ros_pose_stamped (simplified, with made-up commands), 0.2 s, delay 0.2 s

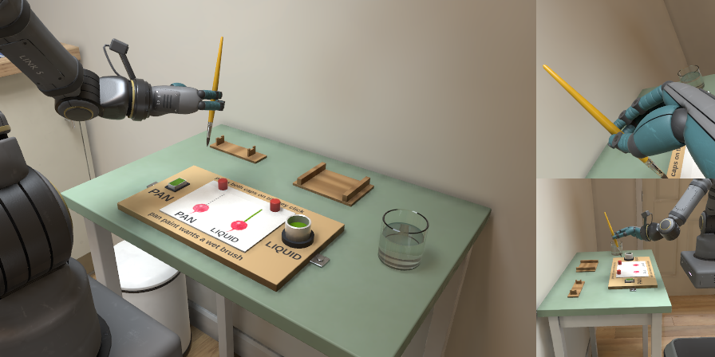R 491 145 986, 96 13 -26, 13 -99 -1, 4, tips 13 34 105, 17 50 106, 4 51 105. Base. Camera -77 -404 1248, 71 53 -47, 60 -80 1
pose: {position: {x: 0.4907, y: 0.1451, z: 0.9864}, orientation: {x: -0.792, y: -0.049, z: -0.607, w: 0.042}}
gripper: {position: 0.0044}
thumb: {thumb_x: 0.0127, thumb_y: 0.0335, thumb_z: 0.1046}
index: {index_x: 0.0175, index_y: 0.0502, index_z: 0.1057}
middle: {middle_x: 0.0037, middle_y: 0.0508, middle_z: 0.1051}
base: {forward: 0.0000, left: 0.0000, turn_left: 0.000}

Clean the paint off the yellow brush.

pose: {position: {x: 0.4574, y: 0.1988, z: 0.9316}, orientation: {x: -0.777, y: -0.065, z: -0.623, w: 0.053}}
gripper: {position: 0.0000}
thumb: {thumb_x: 0.0140, thumb_y: 0.0486, thumb_z: 0.0988}
index: {index_x: 0.0170, index_y: 0.0417, index_z: 0.1028}
middle: {middle_x: 0.0039, middle_y: 0.0452, middle_z: 0.1027}
base: {forward: 0.0000, left: -0.0002, turn_left: 0.000}
